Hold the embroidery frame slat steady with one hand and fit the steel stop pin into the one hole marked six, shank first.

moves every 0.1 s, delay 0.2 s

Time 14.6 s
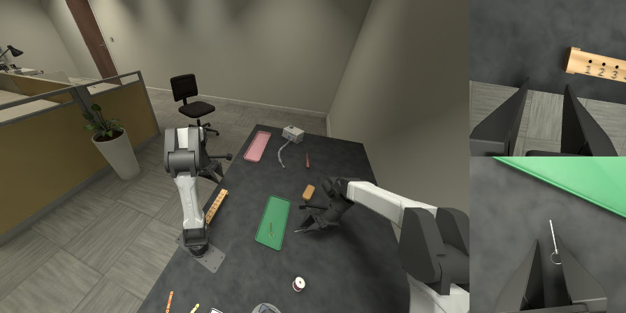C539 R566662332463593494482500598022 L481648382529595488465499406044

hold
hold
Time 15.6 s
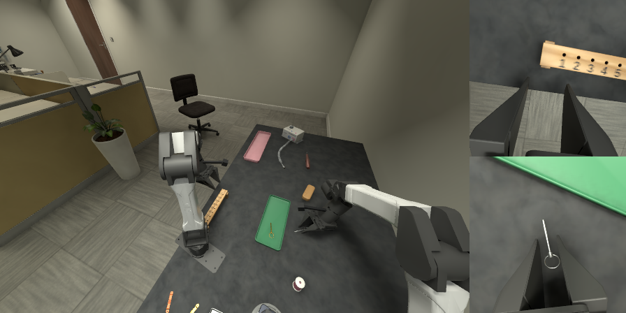C539 R566665333463593496483498599022 L478649377530595488463500407044

R499501501500501501478
hold
hold
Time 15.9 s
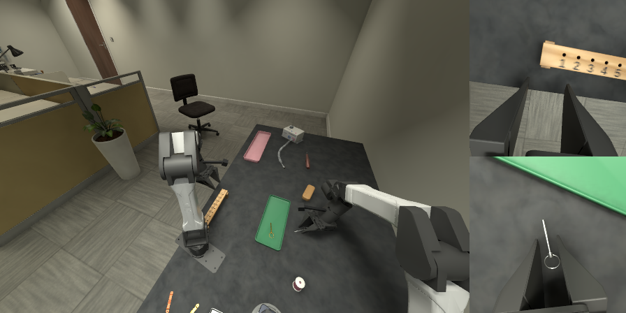C539 R566665333463593496483498599020 L478649377530595488463500407044

hold
hold
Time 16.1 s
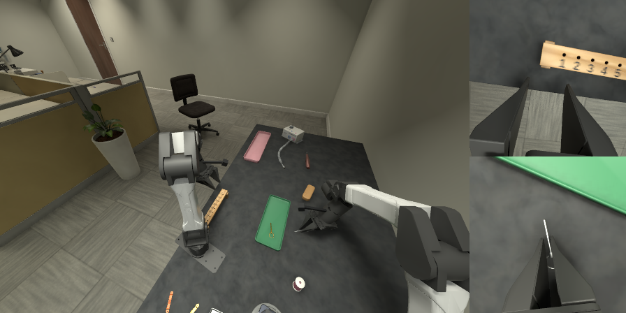C539 R566665333463593495483498599003 L478649377530595488463500407044

R499499503
R498495504
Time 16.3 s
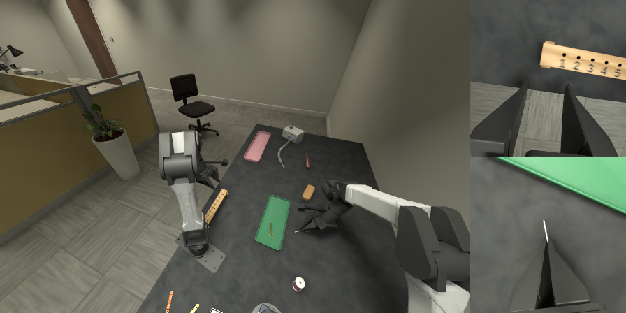C539 R566665333463593495483498599002 L478649377530595488463500407044

R498487503
R499480503
R499475501
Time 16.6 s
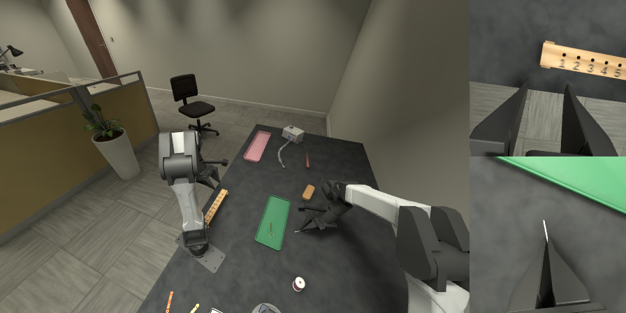C539 R566664333463593496483497599002 L478649377530595488463500407044

R499474498
R498478497
